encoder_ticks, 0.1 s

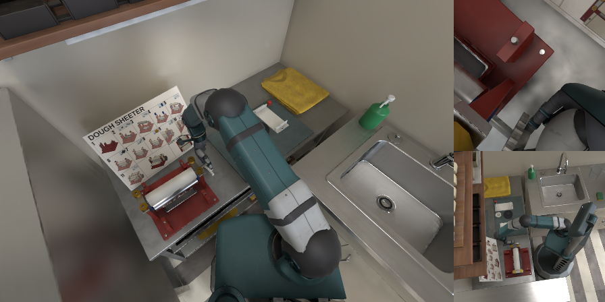R joints -34 62 80 63 -2, 412 256 72, -72 -51 -47, 37 28 -89, 11, tips 15 29 124, 15 65 125, 6 45 63. Torso joints 769. Base. Camera 9 174 856, 53 1 -85, 1 -100 0
1660,2758,2956,2766,2026,11,15,29,124,15,65,125,6,45,63,769,0,0,2048

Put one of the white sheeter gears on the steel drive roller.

1657,2755,2964,2760,2023,0,15,39,122,16,56,123,6,44,64,769,0,0,2048
